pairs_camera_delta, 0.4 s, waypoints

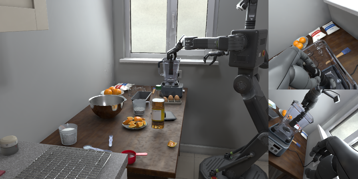R 661 -239 2190, -37 79 48, -88 -47 9, 31, tips 15 23 124, 21 70 126, 4 70 125, -13 71 121, -27 72 109. L 330 -252 2169, 3 91 41, 97 7 -23, 11, tips 15 -29 124, 15 -67 125, 6 -45 64, -10 -43 57, -22 -41 52. Base. Camera 653, -1 -96 -26

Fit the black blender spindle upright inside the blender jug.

R: position x=+1 y=-1 z=+0 rotation rx=-0.3 ry=+0.0 rz=+0.1 grip=-1 thumb thumb_x=+0 thumb_y=+0 thumb_z=+0 index index_x=+0 index_y=+0 index_z=+0 ring ring_x=+0 ring_y=-1 ring_z=+0 little little_x=+0 little_y=+0 little_z=+0 | L: position x=+0 y=+22 z=+5 rotation rx=+0.1 ry=-0.1 rz=+0.5 grip=-11 thumb thumb_x=+1 thumb_y=-8 thumb_z=-2 index index_x=+1 index_y=+8 index_z=-2 middle middle_x=+0 middle_y=+0 middle_z=+0 ring ring_x=+0 ring_y=+1 ring_z=+1 little little_x=+0 little_y=+1 little_z=+0 | base forward=+0 left=-1 turn_left=+0.0
